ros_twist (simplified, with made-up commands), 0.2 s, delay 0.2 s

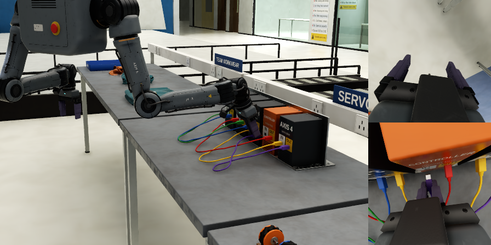R 418 -593 85, 33 -25 -91, -59 -80 1, 15. L 251 301 67, 0 0 -100, 0 -100 0, 94. Base. Camera -1152 -1352 587, 79 56 -26, 57 -82 0

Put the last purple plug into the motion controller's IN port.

right_twist: {linear: {x: 0.011, y: -0.007, z: 0.002}, angular: {x: -0.01, y: -0.02, z: 0.02}}
right_gripper: {position: 0.000}
left_twist: {linear: {x: 0.000, y: 0.000, z: 0.000}, angular: {x: 0.00, y: 0.00, z: 0.00}}
left_gripper: {position: 0.094}
cmd_vel: {linear: {x: 0.000, y: 0.000}, angular: {z: 0.00}}
